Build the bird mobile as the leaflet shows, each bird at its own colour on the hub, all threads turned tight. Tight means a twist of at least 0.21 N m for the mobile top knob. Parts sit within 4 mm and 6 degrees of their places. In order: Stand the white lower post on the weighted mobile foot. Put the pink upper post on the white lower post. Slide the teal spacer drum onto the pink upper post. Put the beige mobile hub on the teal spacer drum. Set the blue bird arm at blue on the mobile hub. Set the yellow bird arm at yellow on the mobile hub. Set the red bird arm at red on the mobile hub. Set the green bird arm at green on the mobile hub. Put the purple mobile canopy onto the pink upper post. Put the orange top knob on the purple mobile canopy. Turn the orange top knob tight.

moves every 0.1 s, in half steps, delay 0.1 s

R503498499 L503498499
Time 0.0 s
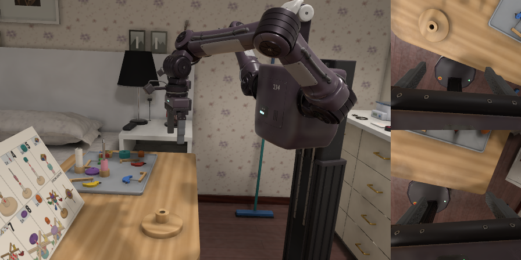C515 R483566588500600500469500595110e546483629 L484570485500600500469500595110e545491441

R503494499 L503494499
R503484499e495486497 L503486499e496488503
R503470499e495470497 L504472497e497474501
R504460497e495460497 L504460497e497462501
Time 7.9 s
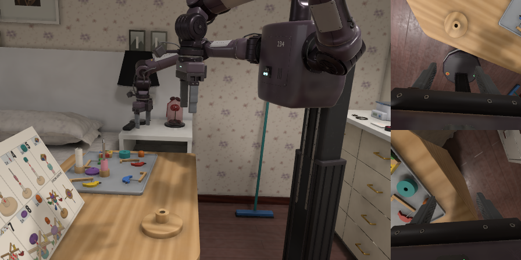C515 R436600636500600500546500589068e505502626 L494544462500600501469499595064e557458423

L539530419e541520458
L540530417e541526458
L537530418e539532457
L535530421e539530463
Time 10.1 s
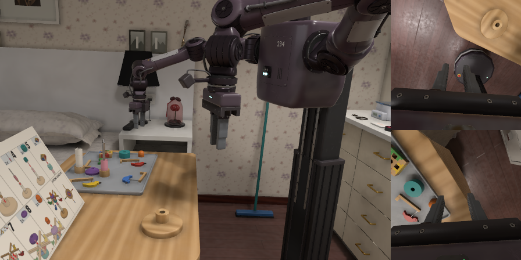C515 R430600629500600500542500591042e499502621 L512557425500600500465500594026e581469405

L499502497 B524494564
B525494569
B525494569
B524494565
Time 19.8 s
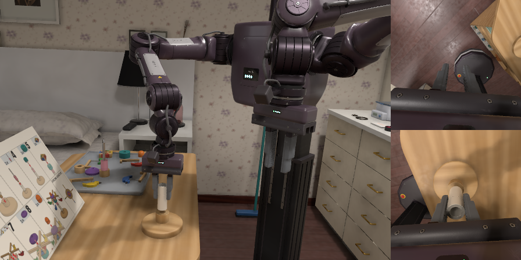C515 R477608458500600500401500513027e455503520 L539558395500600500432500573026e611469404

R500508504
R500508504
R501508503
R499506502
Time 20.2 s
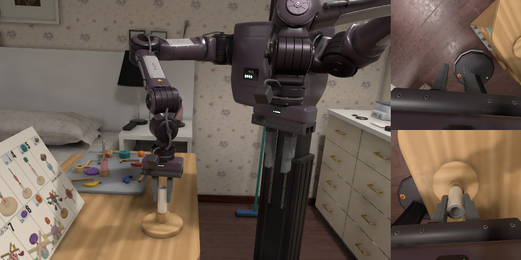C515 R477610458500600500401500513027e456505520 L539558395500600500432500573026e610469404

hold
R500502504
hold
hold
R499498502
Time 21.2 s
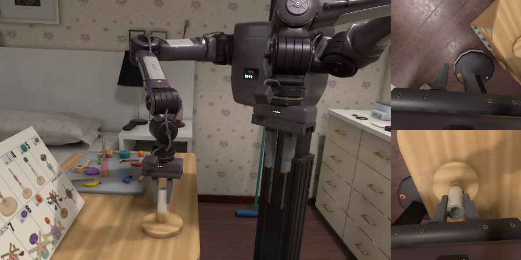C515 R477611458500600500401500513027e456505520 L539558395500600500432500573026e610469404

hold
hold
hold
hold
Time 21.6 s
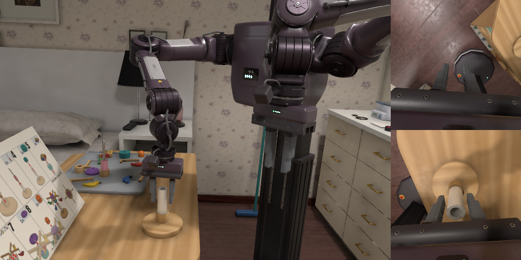C515 R477611458500600500401500513041e456505519 L539558395500600500432500573026e610469404

hold
hold
R500468504
R496440507500502500487
R478430516498510499500
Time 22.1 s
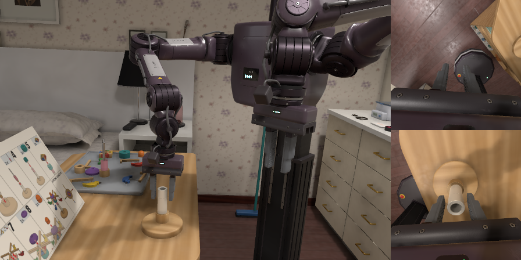C515 R477606458499600500401500513041e455504520 L539558395500600500432500573026e611469404

R457436532501518498500
R436450544501524498500e481470555
R423464551500528500500
R418472555500530500500
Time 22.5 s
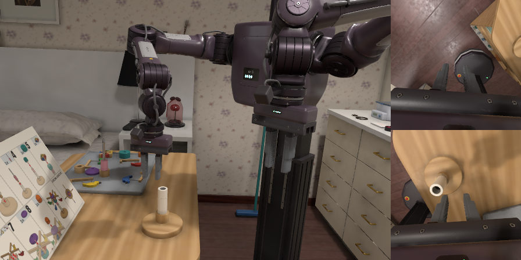C515 R466594465500600500404500527028e451497530 L539558395500600500432500573026e611469404

R418476555500530500500
R416478556500528500500
R418480555500528500500e496488547
R418482555500530500500
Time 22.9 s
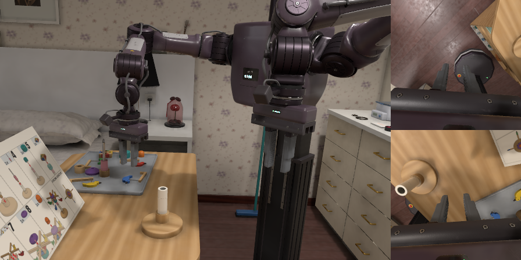C515 R447589477500600499412501548028e448495545 L539558395500600500432500573026e611470404

R417482554500530500500
R416484556502530501500
R417484554502530501500
R418486555500528500500
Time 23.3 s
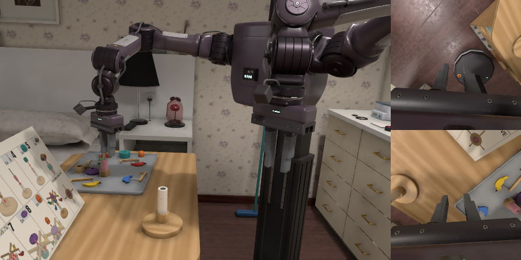C515 R428586488500600500426500567028e448493555 L538558395500600500432500573026e611469404

R418488555500528500500e502494514
R418490555499530502500
R417492554501530503500
R418496555502528501500
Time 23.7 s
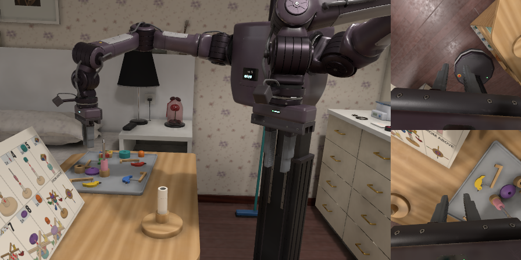C515 R412584498500600499440501580028e448493560 L538558395500600500432500573026e611470404

R423502551500526500500
R442518540500522500500
R461528528501516503500
R482520513501508503500
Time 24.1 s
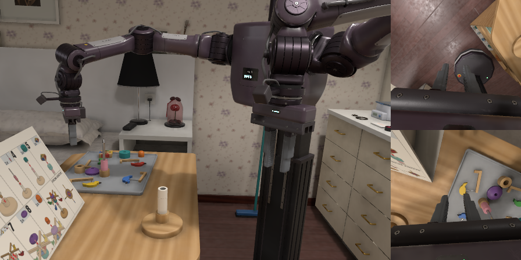C515 R394586510501600500458501591028e448495557 L538557395500600500432500573026e611470404

hold
hold
hold
hold
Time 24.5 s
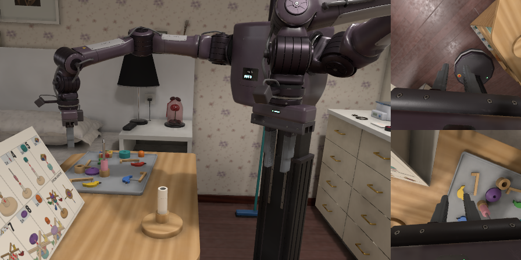C515 R393588511500600500460500592028e448497556 L538557395500600500432500573026e611470404

R502498501
B499502495
B498509482
B496519464
B494527450
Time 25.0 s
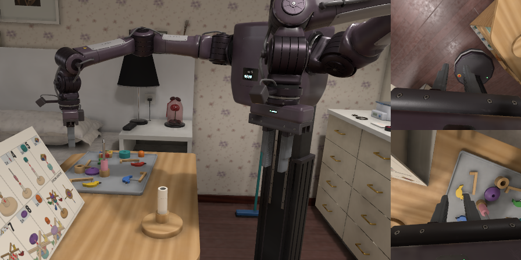C515 R393588514500600500462500593028e450497558 L536558396500600500433500575026e609470403

B494531442
B494532441
B494528447
B495521460
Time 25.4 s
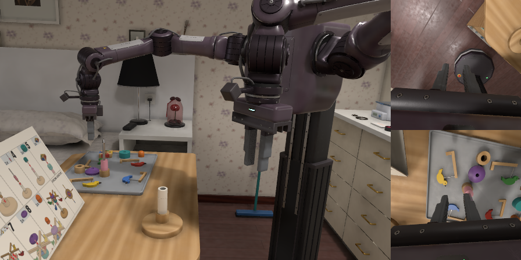C515 R405587536500600500478500598028e468497571 L527557395500600500447500585026e599470390

B498511478
hold
hold
hold
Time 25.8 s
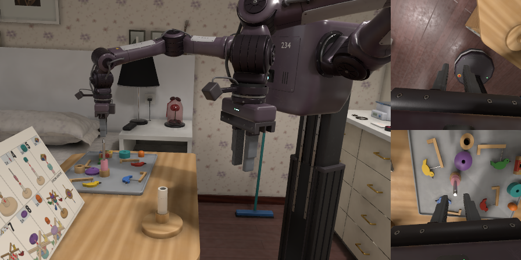C515 R411588545500600500486500599028e476497575 L521558396500600500454500589026e593469386

hold
hold
hold
hold
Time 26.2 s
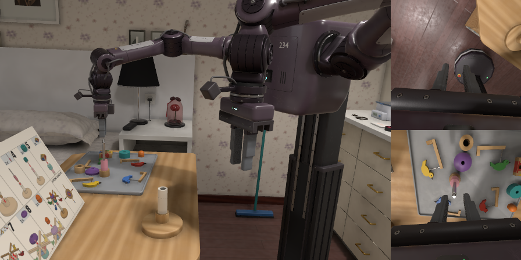C515 R411588546500600500486500599028e476497575 L521557396500600500453500588026e593470386

hold
hold
hold
hold
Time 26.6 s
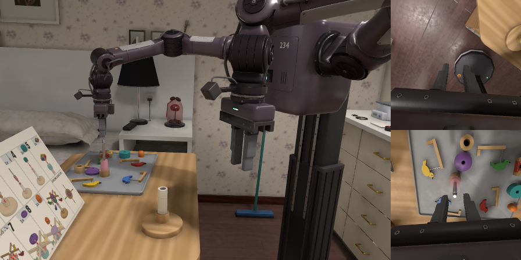C515 R411588546500600500486500599028e476497575 L521558396500600500453500588026e593470386

hold
hold
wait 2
R504528497
R504558497
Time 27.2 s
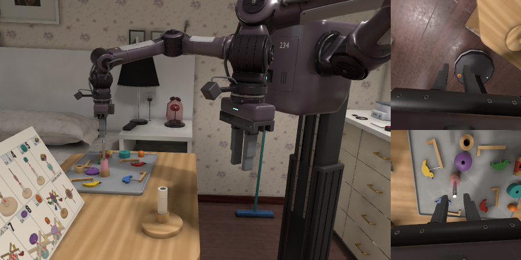C515 R411588546500600500486500599028e476497575 L521557396500600500453500588026e593470386

R505570498
R503566499
R503554499
R504538500
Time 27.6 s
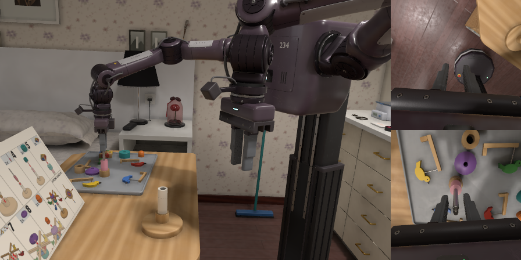C515 R411602545500600500486500599028e475504572 L521558396500600500453500588026e593470386

R504518500
hold
hold
R504496502500500500472
R504498502
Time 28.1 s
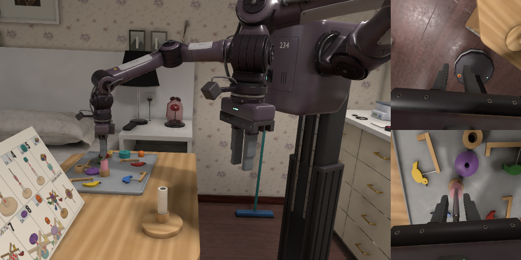C515 R411607545500600500486500599028e475507570 L521557396500600500453500588026e593470386

hold
R504500500
hold
hold
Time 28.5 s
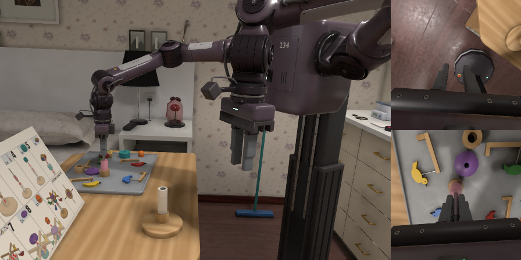C515 R411608545500600500486500599009e475507570 L521557396500600500453500588026e593470386

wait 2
R504468500
R507438495500498500500
R525432468500488500500e502460510
R547442438500476500500
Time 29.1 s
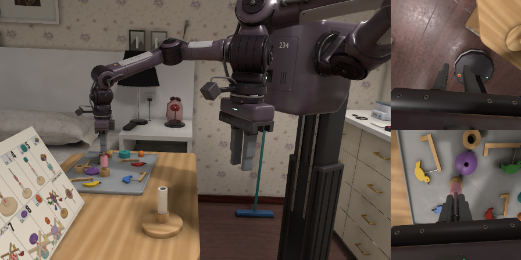C515 R411603545500600500486500599009e475504573 L521558396500600500453500588026e593470386

R556454425500472500500
R557462419500472500500
R557468417500472500500
R557468417500472500500e493478470
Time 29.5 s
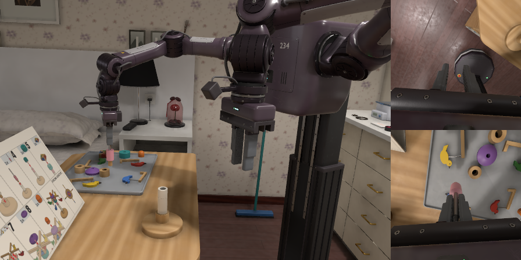C515 R422591530499600500466500594009e476497575 L521557396500600500453500588026e593470386

R558470420501472498500e492470462
R558470420501470498500e492472458
R559472418498470499500e492478453
R559476418498472499500e493484452
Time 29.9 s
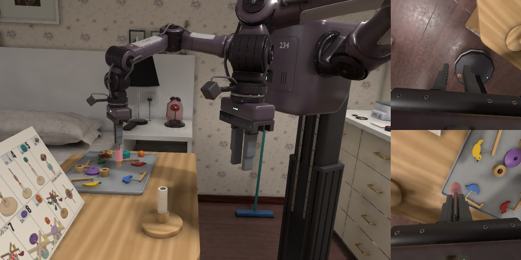C515 R435585511500600501446499584009e475492569 L521557396500600500453500588026e593469386

R557474417500472500500e495476444
R557474419500472500500e497470434
R557474419500472500500e500474433
R559474418500472500500e502484434
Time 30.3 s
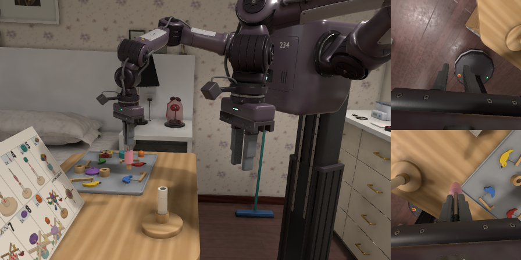C515 R447579493500600500429500571009e474486558 L521558396500600500453500588026e593469386

R559476418500472500500e506484427
R558476420498472499500e513472426
R558476420498470499500e517474421
R558476420500470500500e520484420
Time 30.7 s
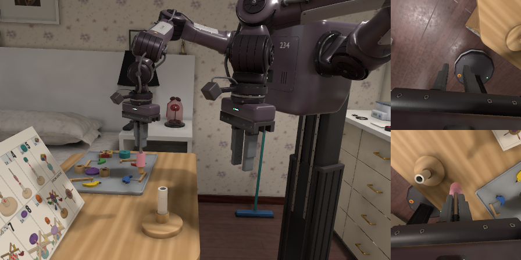C515 R460574475500600500416500554009e476481544 L521558396500600500453500588026e593469386

R553478426500474500500e522490426
R548480432500478500500e523494433
R538484447498482499500e521496445
R530488463498486499500
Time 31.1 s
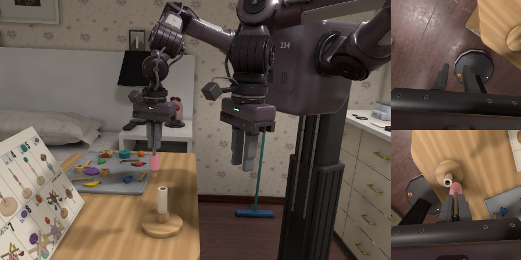C515 R471570460500600501407499537009e481477528 L521558396500600500453500588026e593469386

R516492481500492500500
hold
hold
hold
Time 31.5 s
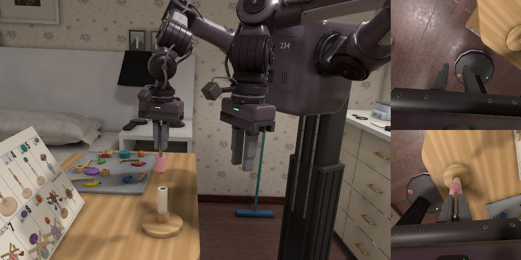C515 R476568452500600501404500529009e484477523 L521558396500600500453500588026e593470386

hold
R503498504
R504506511
R508518524
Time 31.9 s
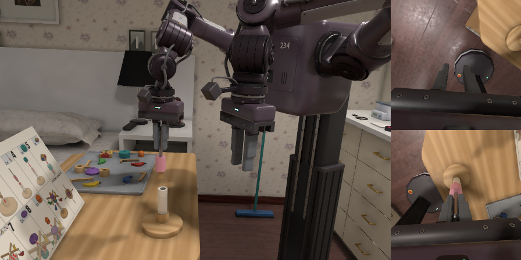C515 R476568452500600501404500529009e483477523 L521558396500600500453500588026e593470386

R509528531
R508530529497500501500
R506530519
R504524511
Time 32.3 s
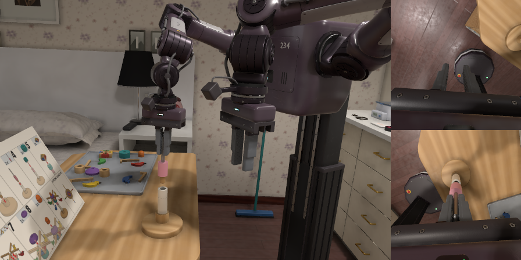C515 R477575458500600500404500529009e481479528 L521558396500600500453500588026e593470386

R503516504
hold
hold
hold
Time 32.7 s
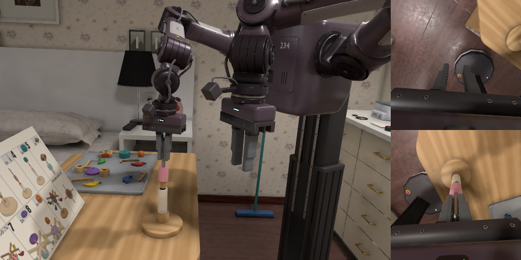C515 R477578458500600500404500529009e480481528 L521558396500600500453500588026e593470386

R502498505
R500500504
R500502504
R500504504
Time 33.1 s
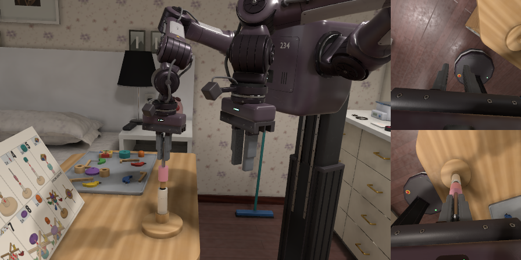C515 R477578458500600500404500529009e480481528 L521558396500600500453500588026e593470386

R500506504
R500508504
R501510503
R501510503
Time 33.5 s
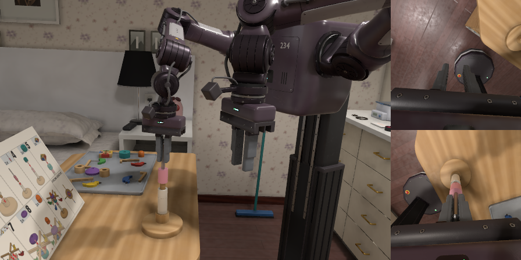C515 R477580458500600500404500529009e480482528 L521558396500600500453500588026e593470386

R503508504500498500500
R503508504
R503508504
R501508503
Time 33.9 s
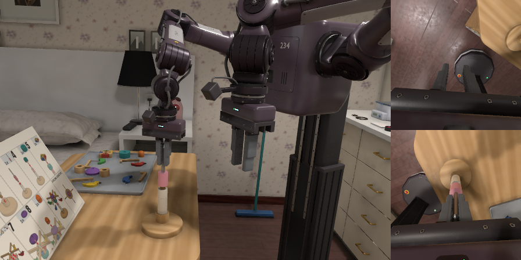C515 R477582458500600500404500528009e479484527 L521558396500600500453500588026e593470386

R501508503
R501508503
R501508503
R501506503
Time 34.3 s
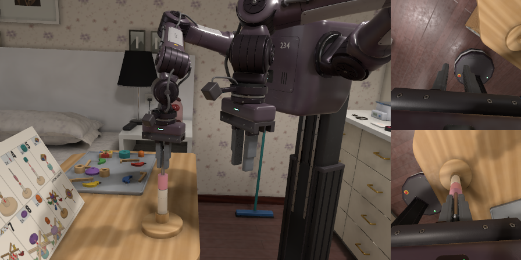C515 R477584458500600500404500528009e479485527 L521558396500600500453500588026e593470386

hold
hold
R501498503
hold
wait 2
